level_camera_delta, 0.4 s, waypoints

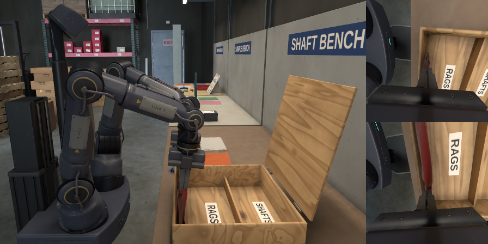R -3 410 839, -11 99 0, 99 11 0, 2. L -4 409 1035, -11 99 0, 99 11 1, 2. Base. Camera 1374, 0 23 97, 100 1 0

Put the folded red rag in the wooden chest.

R583579500500500521498 L584579500500500521498 B500500500
